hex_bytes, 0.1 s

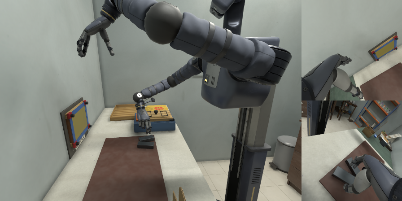R -41 468 927, 0 100 0, 36 0 -93, 61, tips 15 9 124, 24 85 126, 6 85 126, -10 40 66, -21 39 59. L -219 -13 669, 0 100 0, 100 0 8, 96, tips 15 12 123, 21 -106 124, 4 -106 125, -13 -107 122, -28 -104 102. Camera 556, -1 28 96, 100 3 0

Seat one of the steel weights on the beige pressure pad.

7EE81882B8008008005BE800800800800800800800800800800800800800800800800800800800800800000800800800800800800800800800800800800800800800
